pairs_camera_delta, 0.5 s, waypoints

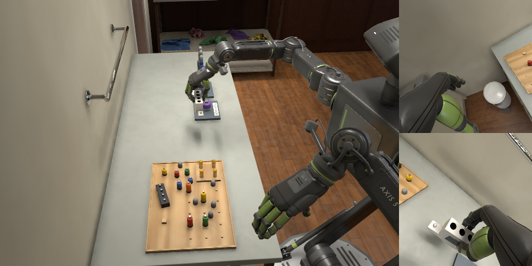R -5 -143 1450, 0 78 62, -100 6 -7, 24, tips 14 27 124, 23 66 125, 5 66 125, -11 42 56, -22 42 51. L 179 185 762, 1 79 61, 96 -18 21, 96, tips 15 12 123, 21 -106 124, 4 -106 125, -13 -107 122, -28 -104 102. Base. Camera 949, -1 -79 -61

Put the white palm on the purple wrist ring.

R: position x=+33 y=-73 z=+123 rotation rx=+0.2 ry=-0.1 rz=-0.2 grip=-15 thumb thumb_x=+3 thumb_y=+33 thumb_z=-13 index index_x=-2 index_y=-18 index_z=-6 middle middle_x=+0 middle_y=-16 middle_z=-7 ring ring_x=+0 ring_y=+0 ring_z=+0 little little_x=+1 little_y=+0 little_z=+0 | L: position x=+0 y=+0 z=+0 rotation rx=+0.1 ry=+0.0 rz=+0.0 | base forward=+0 left=+0 turn_left=+0.0
